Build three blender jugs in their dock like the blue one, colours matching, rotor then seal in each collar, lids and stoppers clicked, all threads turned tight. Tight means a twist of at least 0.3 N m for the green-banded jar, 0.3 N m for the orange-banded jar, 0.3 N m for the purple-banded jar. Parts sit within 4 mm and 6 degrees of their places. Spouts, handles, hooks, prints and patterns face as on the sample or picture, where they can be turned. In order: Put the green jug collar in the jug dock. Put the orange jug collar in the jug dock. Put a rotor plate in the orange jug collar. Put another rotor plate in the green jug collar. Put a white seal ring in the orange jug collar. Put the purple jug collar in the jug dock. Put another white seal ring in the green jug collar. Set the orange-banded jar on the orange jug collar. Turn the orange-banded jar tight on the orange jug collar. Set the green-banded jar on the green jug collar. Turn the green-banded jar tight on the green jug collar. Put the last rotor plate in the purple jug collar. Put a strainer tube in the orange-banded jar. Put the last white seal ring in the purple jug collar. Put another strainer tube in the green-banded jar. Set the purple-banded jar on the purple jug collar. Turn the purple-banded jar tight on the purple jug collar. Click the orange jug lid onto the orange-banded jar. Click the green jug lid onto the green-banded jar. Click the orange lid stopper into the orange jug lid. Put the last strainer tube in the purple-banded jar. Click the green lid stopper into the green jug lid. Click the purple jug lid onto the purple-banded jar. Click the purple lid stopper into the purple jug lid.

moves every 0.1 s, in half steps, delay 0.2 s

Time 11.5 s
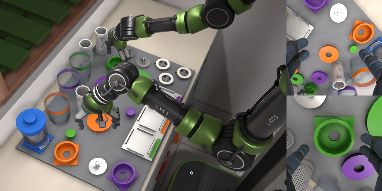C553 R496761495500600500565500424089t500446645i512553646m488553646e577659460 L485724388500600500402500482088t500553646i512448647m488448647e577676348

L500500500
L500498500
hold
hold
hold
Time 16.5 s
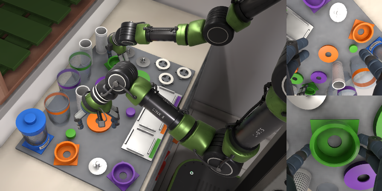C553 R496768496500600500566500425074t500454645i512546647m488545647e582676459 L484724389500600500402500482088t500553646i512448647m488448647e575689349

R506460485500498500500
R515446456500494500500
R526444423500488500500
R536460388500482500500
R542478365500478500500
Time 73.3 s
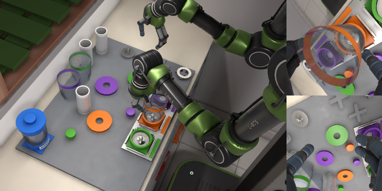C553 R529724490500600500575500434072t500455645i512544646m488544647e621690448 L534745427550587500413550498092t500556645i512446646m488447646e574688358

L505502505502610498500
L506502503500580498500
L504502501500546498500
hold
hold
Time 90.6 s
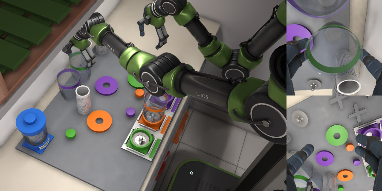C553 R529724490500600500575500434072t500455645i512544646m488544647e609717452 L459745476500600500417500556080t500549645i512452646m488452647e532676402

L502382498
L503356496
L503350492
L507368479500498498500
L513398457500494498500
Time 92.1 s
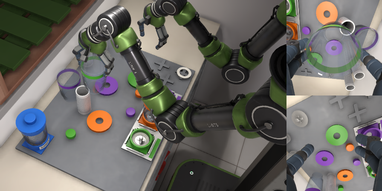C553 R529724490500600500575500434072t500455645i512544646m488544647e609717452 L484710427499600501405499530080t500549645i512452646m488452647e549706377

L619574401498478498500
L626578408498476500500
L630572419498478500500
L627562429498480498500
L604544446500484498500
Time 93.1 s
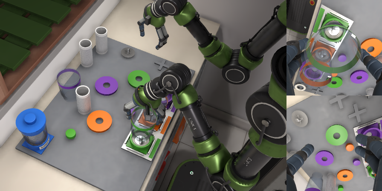C553 R529724490500600500575500434072t500455645i512544646m488544647e609717452 L523731400500600501400500507080t500549645i512452646m488452647e587720341

hold
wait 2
L502500500
L502500502
hold
hold
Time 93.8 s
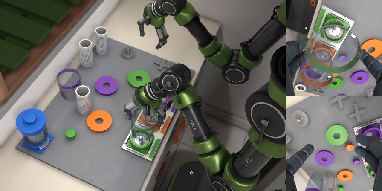C553 R529724490500600500575500434072t500455645i512544646m488544647e609717452 L523731401500600500400500507080t500549645i512452646m488452647e586720341

hold
L502500498
hold
Re502492498 Le502492498
R502500500e507486497 Le505484495
Re513478496 Le508474489
Re517472495 L502500498e510468487
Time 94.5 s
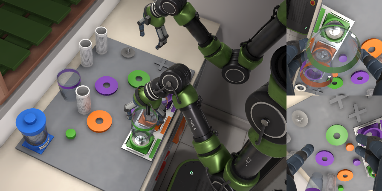C553 R529724490500600500575500434072t500455645i512544646m488544647e609716452 L523731401500600500400500507080t500549645i512452646m488452647e587718341

R502500498e519466493 Le512460486
Re520462491 Le513456484
Re522458491 Le513452484
Re522456491 Le513450484
Re522454491 Le512448486
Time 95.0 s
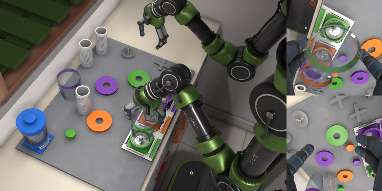C553 R529724490500600500575500434072t500455645i512544646m488544647e613709451 L523731401500600500400500507080t500549645i512452646m488452647e590710338

Re519454493 Le510448485
R502500498e517454493 Le510448487
Re517454493 Le508448489
Re515452494 Le507448491
Re513456496 Le505454493
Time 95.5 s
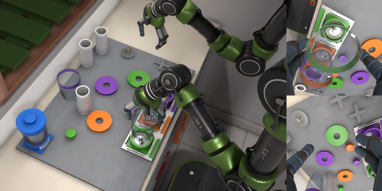C553 R529724490500600500575500434072t500455645i512544646m488544647e618698449 L523731401500600500400500507080t500549645i512452646m488452647e592698334

R502498498e511464496 Le505460495
Re507472497 Le503470496
Re504478499 Le502476498
L502496500
hold
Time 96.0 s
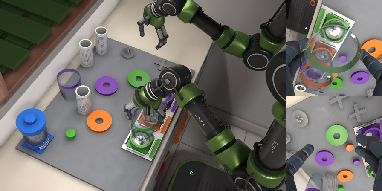C553 R529724490500600500575500434072t500455645i512544646m488544647e620690448 L523731401500600500400500507080t500549645i512452646m488452647e593690333

hold
hold
L501502496
L499510494498500502500
L501524494
L500532498
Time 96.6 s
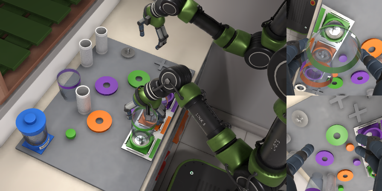C553 R529724490500600500575500434072t500455645i512544646m488544647e621690448 L523732401500600500400500507080t500549645i512452646m488452647e594689333

L502530498
L502522498
L502512498
L502508500
hold
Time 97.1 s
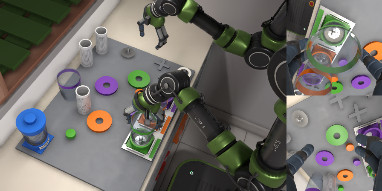C553 R529724490500600500575500434072t500455645i512544646m488544647e621690448 L523738400500600499400500507080t500549645i512452646m488452647e594689332

hold
hold
L501500496500526500500t500473497i500523497m500522498
L501500496500552500500t500471496i500525497m500524498
L501500496500566500500t500470496
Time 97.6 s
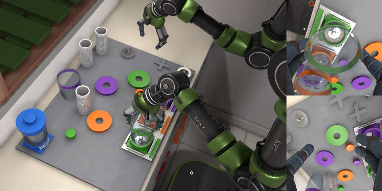C553 R529724490500600500575500434072t500455645i512544646m488544647e621690448 L523738401500600499400500507080t500549645i512453646m488452647e594689332

L500500498502564502500
L502500498502544502500
hold
L500500498500508500500
L500500498
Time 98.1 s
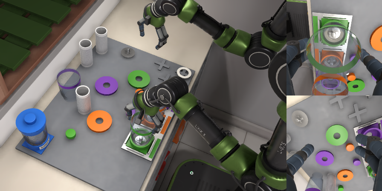C553 R529724490500600500575500434072t500455645i512544646m488544647e621690448 L522738401499600500412500547080t500549645i512453646m488452646e598688330

hold
Lt500477498i500519498m500518499
L502500498500498500500t500492500i500506500m500506500
L502500498500496500500t500501500i500499500m500499500
L502498498499494496500t500502500i500498500m500498500
L500496500496486489500t500503500i500497500m500497500
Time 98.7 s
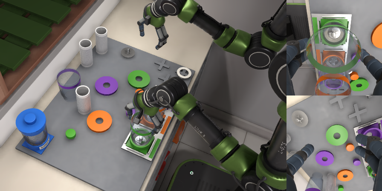C553 R529724490500600500575500434072t500455645i512544646m488544647e620690448 L522738401500600500412500548081t500550645i512452646m488451646e598689330

L500498502493464481500t500503500i500496500m500496500
L498500502492436472500t500511500i500488500m500488500
L498506500495406469500t500514500i500486500m500487500
L496510497497384465500t500511500
L499514496503370466500t500505500i500494500
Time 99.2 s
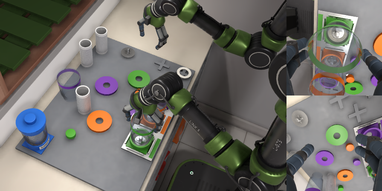C553 R529724489500600500575500434072t500455645i512544646m488544647e621690448 L522739401513599498404514523097t500558645i512444647m488443647e591690337

L499516494511366467500m500498500
L501516492517364472500
L504518490522366475500
L505514493523366483500
L507512495520366491500
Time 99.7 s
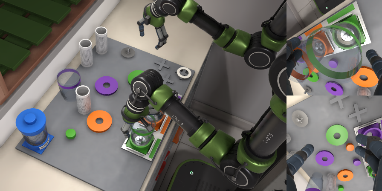C553 R529724490500600500575500434072t500455645i512544646m488544647e621690448 L522742400527592528434539436114t500566645i512435646m488436647e587690342

L507506497511364498500
L508502499504364499500
L508500501502364500500
L508500501500366500500
L506498503500364500500
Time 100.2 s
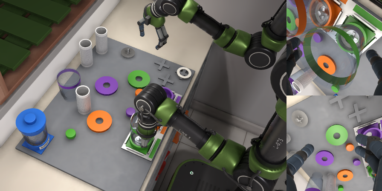C553 R529724489500600500575500434072t500455645i512544646m488544647e621690448 L523744400488587548521550416114t500566645i512435646m488435647e595689335

L506498503500364500500
L503500505502364500500
L503500505500364500500
L503500505500364500500
L501498506500368500500
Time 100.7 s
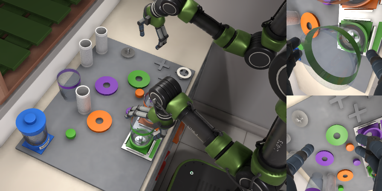C553 R529724490500600500575500434072t500455645i512544646m488544647e620690448 L523744401452586514583550475114t500566645i512435646m488435647e593690334

L501500504502388500500
L502498502502414500500
L502498500502448500500
L502498498500476500500
hold
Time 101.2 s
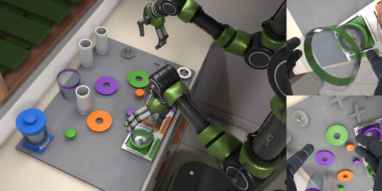C553 R529724490500600500575500434072t500455645i512544646m488544647e621690448 L523744401459586471571550549114t500566645i512435646m488435647e587690341

hold
hold
Lt500494500i500505500m500505500
hold
Lt500494500i500505500m500505500
Lt500494500i500505500m500505500
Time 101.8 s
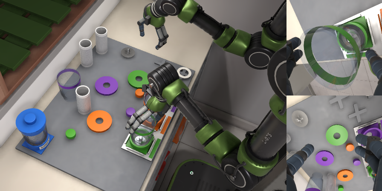C553 R529724490500600500575500434072t500455645i512544646m488544647e621690448 L523744401459586470570550551106t500562645i512439646m488439647e587690341

Lt500494500i500506500m500505500
Lt500497500i500501500m500501500
Lt500489501i500508501m500508501
Lt500477501i500516502m500516502
Lt500468499i500524501m500524501
hold
L501500496500512500500t500467498i500524500m500523500
L501502494500536502500
L503502492500570502500t500467497
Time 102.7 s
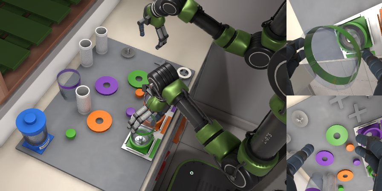C553 R529724490500600500575500434072t500455645i512544646m488544647e621690448 L523744401460587471570550551094t500556645i512445646m488445647e587690341

L504502490498604502500
L502502490498626502500
L502502490498638502500
L499502492500640502500
L497502491500640502500
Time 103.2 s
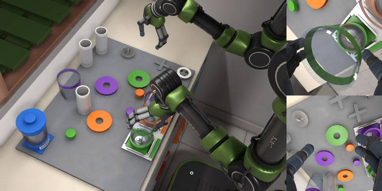C553 R529724490500600500575500434072t500455645i512544646m488544647e621690448 L523744401451587502587549497093t500556645i512445646m488446647e593690335

L497502491500640502500
L495502493499640504500
L495502495500640502500
L494502497500640502500
L494502499500640502500
